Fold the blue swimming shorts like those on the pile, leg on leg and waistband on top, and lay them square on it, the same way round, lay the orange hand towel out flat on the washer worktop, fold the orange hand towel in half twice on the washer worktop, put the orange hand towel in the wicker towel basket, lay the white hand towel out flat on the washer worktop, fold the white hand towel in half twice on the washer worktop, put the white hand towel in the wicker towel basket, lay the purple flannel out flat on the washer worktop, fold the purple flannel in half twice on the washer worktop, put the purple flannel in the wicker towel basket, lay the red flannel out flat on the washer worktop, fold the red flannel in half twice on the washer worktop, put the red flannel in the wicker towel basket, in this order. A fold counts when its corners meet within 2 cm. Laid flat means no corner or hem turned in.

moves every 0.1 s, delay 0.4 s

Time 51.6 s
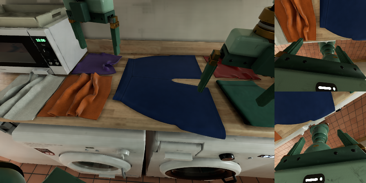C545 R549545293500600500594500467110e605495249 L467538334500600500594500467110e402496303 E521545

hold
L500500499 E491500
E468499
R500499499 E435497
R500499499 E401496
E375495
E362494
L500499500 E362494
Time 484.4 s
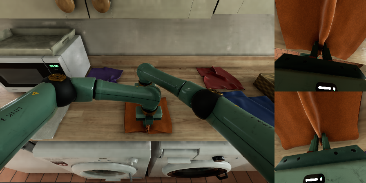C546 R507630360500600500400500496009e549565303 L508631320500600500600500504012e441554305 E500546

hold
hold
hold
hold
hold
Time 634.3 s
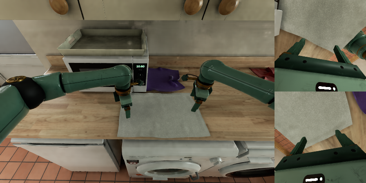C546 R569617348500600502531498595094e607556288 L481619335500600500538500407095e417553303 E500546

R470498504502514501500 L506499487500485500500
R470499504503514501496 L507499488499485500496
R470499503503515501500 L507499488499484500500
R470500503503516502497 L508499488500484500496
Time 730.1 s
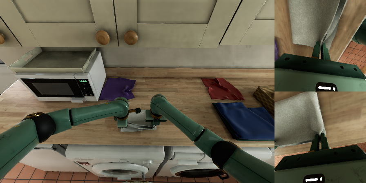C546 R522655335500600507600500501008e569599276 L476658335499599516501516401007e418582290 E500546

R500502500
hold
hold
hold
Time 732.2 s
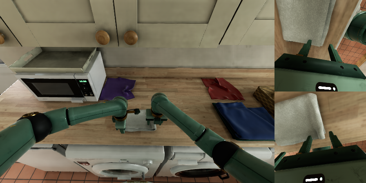C546 R522649334500600508600500501058e571599277 L475654329500600506501506400058e414580290 E500546

R500497500 L498496500
hold
L500499499500500500503
R499499499 L501499499500500500503
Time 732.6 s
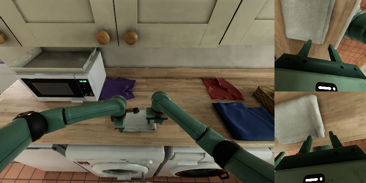C546 R522647334500600508600500501061e571598277 L474651329500600508501508400058e412579290 E500546

hold
hold
L500500500
hold
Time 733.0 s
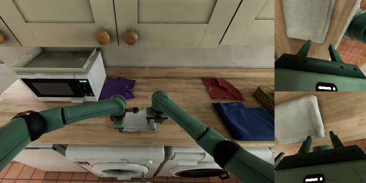C546 R522646334500600508600500501061e571598277 L474651329500600508501508400061e412579290 E500546

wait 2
R504498497501497499500 L501502505
R508495493503494499506 L501505510499500500500
R511494489505492499500 L501507514497500500500
R513493488506490499508 L502508516497500500500
R513493488506489498500 L502508515497500500500
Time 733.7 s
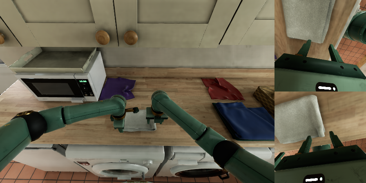C546 R523646334500600509600500502061e572598277 L474651330500600508501508400061e413579291 E500546

R513495488506489498503 L501507512498500500500
R512495488506489498500 L500507509499500500500
R512495488506488497503 L500507506499500500500
R512496488506488497500 L501507504
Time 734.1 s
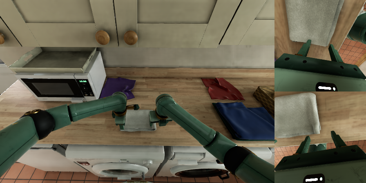C546 R528643329500598517599497516070e580599272 L474655336500600503501503400061e419580292 E500546

R512497489506489497500 L501506504
R510497491506490497500 L500505503500500500500
R507498493505491497504 L500504501499500500500
R505498494503493498500 L500503500499500500497
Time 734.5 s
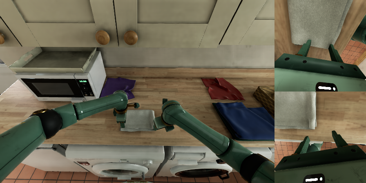C546 R533641324500596526594491533076e589599266 L474658339500600501501501400061e423580293 E500546

R503499495502495499500 L500502500500500500509
R503500498 L500501500
hold
R500499500
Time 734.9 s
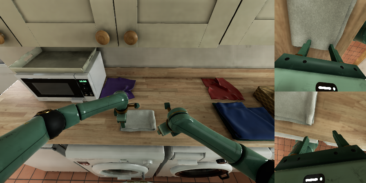C546 R536640321500594533588485544080e595597262 L474660340500600500501500400058e425581293 E500546

hold
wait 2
L500501500
hold
L500501500
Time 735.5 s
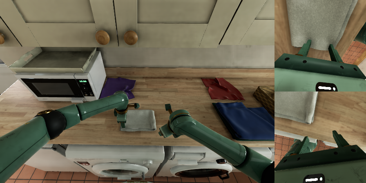C546 R537640320499594534587484546080e597597262 L475660340500600500501500400060e425581293 E500546

L500501500
hold
L500501499
L500502500
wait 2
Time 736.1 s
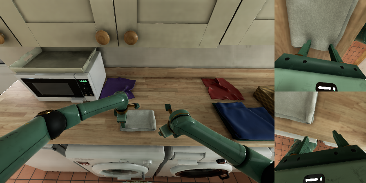C546 R537640320499594534587484546080e596597262 L475661340500600500501500400060e426581293 E500546

hold
L500496500500500500503
L500491500500500500509
L501488500
L503488501500500500517
